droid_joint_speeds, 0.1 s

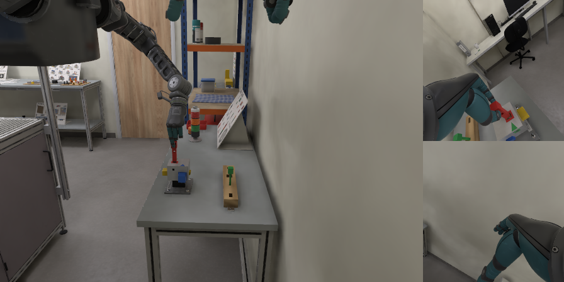R joints 27 120 -17 125 102 -51 29, 438 -411 588, 0 0 -100, 100 0 0, 96, tips 15 -12 123, 21 106 124, 4 106 125, -13 107 122. L joints 21 77 -67 125 85 -37 -60, 270 224 187, 2 1 -100, 1 100 1, 7, tips 16 -31 124, 16 -60 125, 6 -45 62, -10 -43 56. Torso joints 625. Base. Camera 432 -763 557, -2 94 -34, 100 3 1

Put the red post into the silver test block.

[-0.01, 0.00, 0.01, -0.01, 0.00, 0.00, 0.00, 0.00, 0.000, 0.000, 0.000, 0.000, 0.000, 0.000, 0.000, 0.000, 0.000, 0.000, 0.000, 0.000, 0.00, -0.07, -0.01, -0.10, 0.09, -0.03, -0.14, 1.00, 0.000, 0.000, 0.000, 0.000, 0.000, 0.000, 0.000, 0.000, 0.000, 0.000, 0.000, 0.000, 0.000, 0.000, 0.000, 0.00]
